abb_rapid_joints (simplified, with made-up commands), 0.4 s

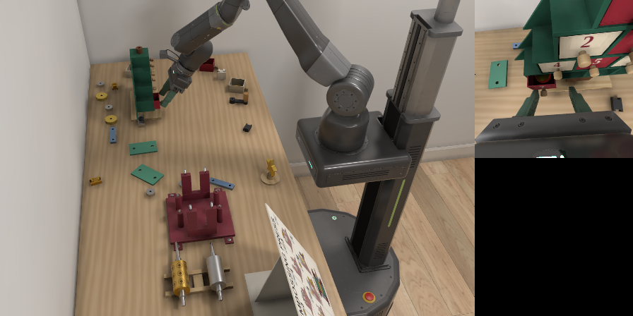R joints 34 52 79 47 26 -72, 593 -327 75, 58 0 -82, -1 -100 0, 60. Torso joints 487. Base. Camera 627 1134 1097, -15 -73 -67, -98 19 2
MoveAbsJ [33.9,52.4,78.8,47.1,25.9,-72.5], v10, fine, tool0;
g_MoveTo 60.0;
Set_torso [487.4];
Set_base [0.0,0.0,0.0];

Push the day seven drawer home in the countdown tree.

MoveAbsJ [32.4,53.8,75.8,44.0,26.2,-67.9], v60, fine, tool0;
Set_base [0.0,-0.1,0.0];
